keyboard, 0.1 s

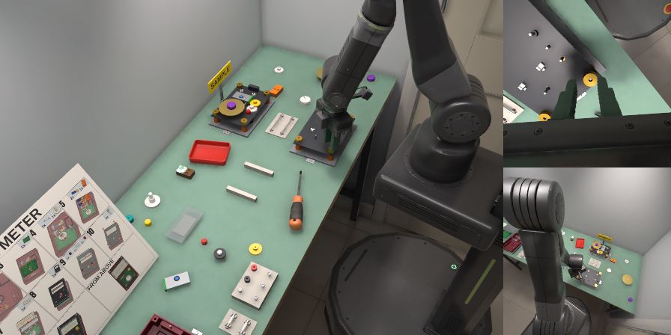R 176 876 900, 0 100 0, 40 0 -92, 26. Base. Camera 947, -4 73 68, 100 5 0

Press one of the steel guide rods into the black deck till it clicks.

> a13 r3 w16 q4
